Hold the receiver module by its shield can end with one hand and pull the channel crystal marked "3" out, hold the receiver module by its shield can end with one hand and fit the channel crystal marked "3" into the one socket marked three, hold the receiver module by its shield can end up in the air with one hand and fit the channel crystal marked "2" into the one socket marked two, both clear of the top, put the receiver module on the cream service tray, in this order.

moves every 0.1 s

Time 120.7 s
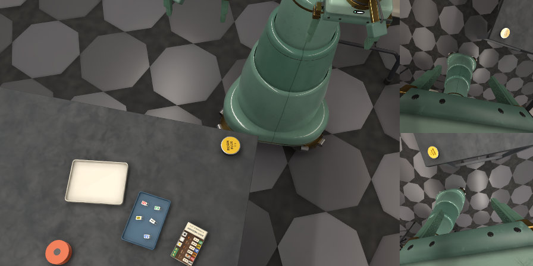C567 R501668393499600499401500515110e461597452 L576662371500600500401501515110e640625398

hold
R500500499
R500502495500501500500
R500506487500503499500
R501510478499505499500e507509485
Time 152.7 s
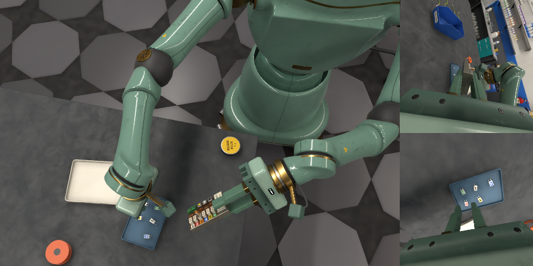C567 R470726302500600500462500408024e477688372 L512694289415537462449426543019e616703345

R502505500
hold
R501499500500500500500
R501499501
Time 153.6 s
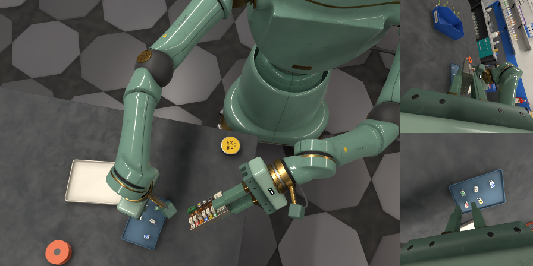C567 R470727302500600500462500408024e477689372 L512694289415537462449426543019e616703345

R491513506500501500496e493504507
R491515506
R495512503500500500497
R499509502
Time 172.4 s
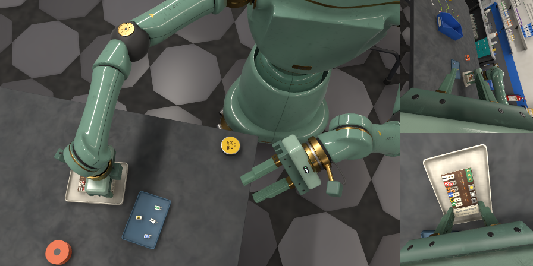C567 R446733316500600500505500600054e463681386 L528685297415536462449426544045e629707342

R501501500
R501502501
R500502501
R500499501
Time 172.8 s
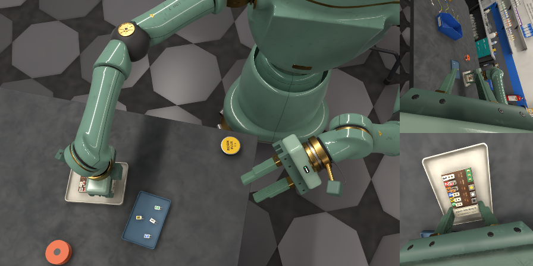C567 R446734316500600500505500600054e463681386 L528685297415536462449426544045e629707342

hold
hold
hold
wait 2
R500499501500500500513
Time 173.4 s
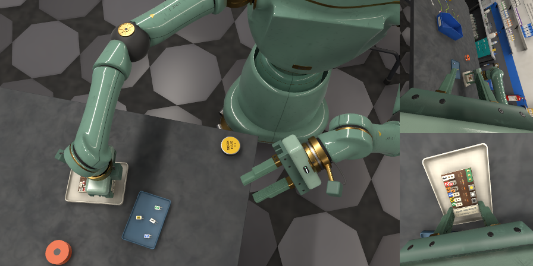C567 R446734316500600500505500600054e463681386 L528685297415536462449426544045e629707342

hold
hold
R500495500
R500489500
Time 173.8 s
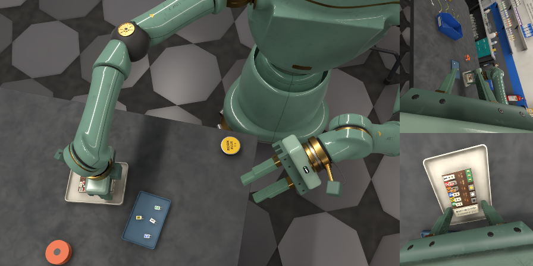C567 R446733316500600500505500600067e463681386 L528685297415536462449426544045e629707342

R501477500
R501465501
R500457501
R500456501
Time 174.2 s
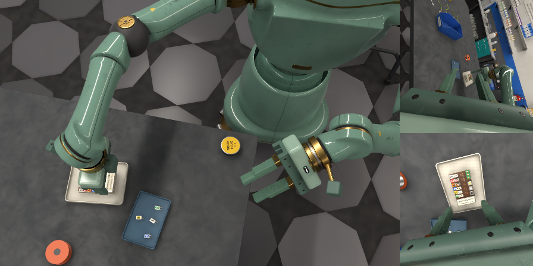C567 R446718316500600500505500600067e464676385 L528685297415536462449426544045e629707342

R500463500
R501474500
R500485501
hold
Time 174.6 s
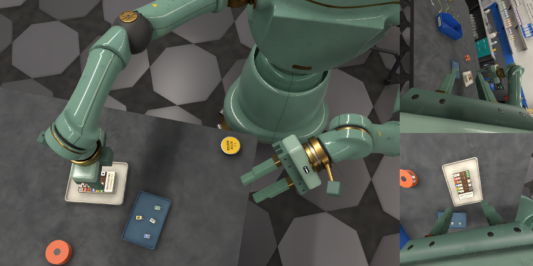C567 R446709316500600500505500600067e466670383 L528685297415536462449426544045e629707342

hold
hold
hold
hold
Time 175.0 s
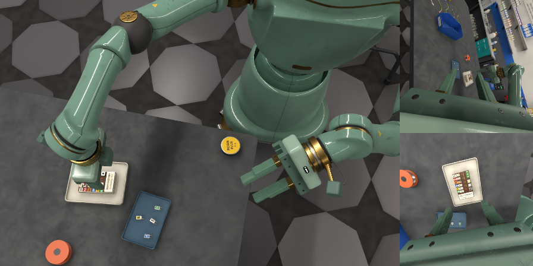C567 R446709316500600500505500600067e466670383 L528685297415536462449426544045e629707342

hold
hold
hold
hold
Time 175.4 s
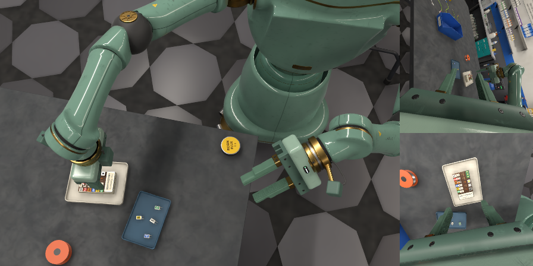C567 R446709316500600500505500600067e466670383 L528685297415536462449426544045e629707342

done
